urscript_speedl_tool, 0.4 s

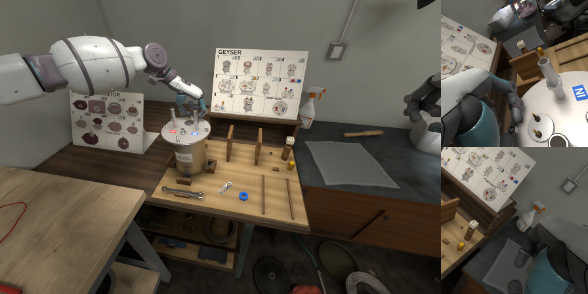R 472 211 328, -1 100 0, -1 0 100, 11, tips 24 36 133, 26 80 136, 9 54 93. L -115 355 625, -1 100 0, -98 -1 -18, 0, tips 12 -42 134, 38 -69 136, 9 -55 87. Base. Head 11 40. Camera 581, 0 64 77, 100 0 0

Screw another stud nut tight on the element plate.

speedl(in_tool([0.000, 0.000, 0.000, 0.00, 0.00, 0.00]), a=5) # right
rq_move(231) # right
set_thumb([0.000, 0.000, 0.000]) # right
set_index([0.000, 0.000, 0.000]) # right
set_middle([0.000, 0.000, 0.000]) # right
speedl(in_tool([0.000, 0.000, 0.000, 0.00, 0.00, 0.00]), a=5) # left
rq_move(242) # left
set_thumb([0.032, 0.007, -0.002]) # left
set_index([-0.028, -0.008, -0.003]) # left
set_middle([0.000, 0.000, 0.000]) # left
set_base([0.000, 0.000, 0.000])
set_head([0.00, 0.00])
